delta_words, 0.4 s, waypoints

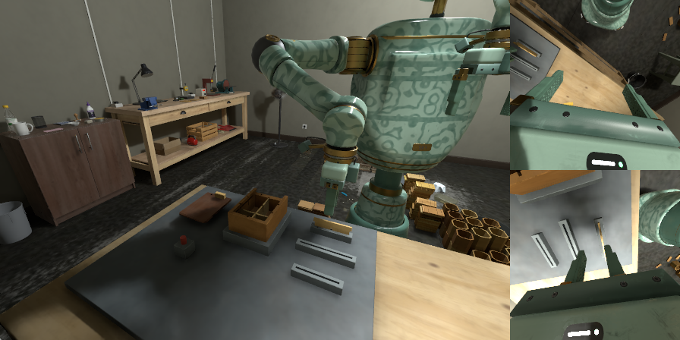R 182 305 468, -1 100 -1, 46 1 89, 34. L 500 88 517, 0 100 0, 100 0 -5, 110. Base. Camera 1274, 0 41 91, 100 1 0

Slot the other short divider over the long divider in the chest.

R right 38 down 35 near 1 tipaway 0 L right 0 tipaway 0 B500500500
